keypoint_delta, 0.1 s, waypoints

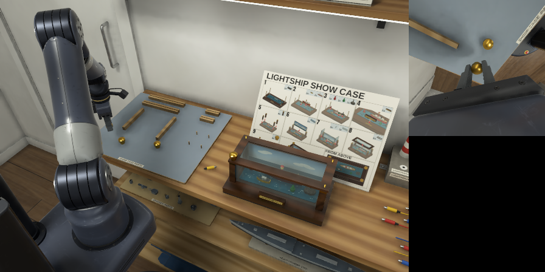R -412 799 1004, -1 100 -1, 31 0 -95, 25. Base. Camera 877, -4 66 75, 100 6 0

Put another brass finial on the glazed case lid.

R501499499507501476492501523 B500466500
